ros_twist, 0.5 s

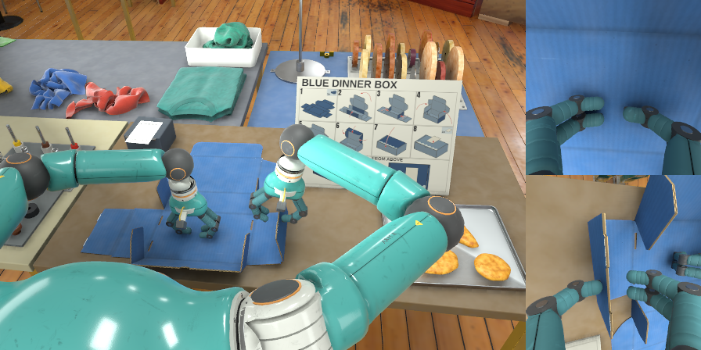R 475 -190 74, 0 22 -97, 1 97 22, 29, tips 0 -22 129, 12 24 131, -12 24 131. L 484 14 -1, 1 -3 -100, 4 100 -3, 22, tips 0 20 126, 12 -19 128, -12 -19 128. Base. Camera -206 -256 805, 75 10 -65, 9 -99 -5

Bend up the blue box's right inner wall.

right_twist: {linear: {x: 0.001, y: 0.035, z: -0.005}, angular: {x: 0.13, y: 0.00, z: 0.00}}
right_gripper: {position: 0.031}
right_thumb: {thumb_x: 0.000, thumb_y: -0.005, thumb_z: 0.002}
right_index: {index_x: 0.000, index_y: 0.000, index_z: 0.000}
right_middle: {middle_x: 0.000, middle_y: 0.000, middle_z: 0.000}
left_twist: {linear: {x: 0.000, y: 0.000, z: 0.000}, angular: {x: 0.00, y: 0.00, z: 0.00}}
left_gripper: {position: 0.027}
left_thumb: {thumb_x: 0.000, thumb_y: 0.000, thumb_z: 0.000}
left_index: {index_x: 0.000, index_y: 0.000, index_z: 0.000}
left_middle: {middle_x: 0.000, middle_y: 0.000, middle_z: 0.000}
cmd_vel: {linear: {x: 0.000, y: 0.000}, angular: {z: 0.000}}
